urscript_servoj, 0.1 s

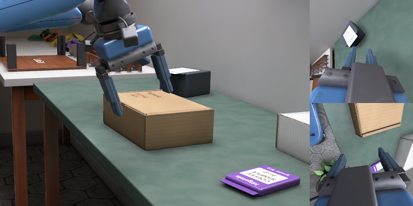R joints -13 -7 114 0 -87 -91, 455 -131 119, 33 8 -94, 91 21 34, 94. L joints 8 -7 102 -25 -43 -30, 552 350 140, 73 40 -56, -18 -67 -72, 31. Torso joints 753. Base. Camera 286 -1024 300, 21 96 -21, 98 -21 2
servoj([-0.2195, -0.1213, 1.9842, 0.0033, -1.5122, -1.5809]) # right
rq_move(0) # right
servoj([0.1447, -0.1227, 1.7817, -0.4373, -0.7562, -0.5200]) # left
rq_move(170) # left
set_torso([0.753])
set_base([0.000, 0.000, 0.0000])

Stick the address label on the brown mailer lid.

servoj([-0.2205, -0.1211, 1.9834, 0.0026, -1.5119, -1.5797]) # right
servoj([0.1881, -0.0768, 1.6888, -0.5131, -0.6602, -0.6106]) # left
set_base([0.000, 0.000, -0.0002])
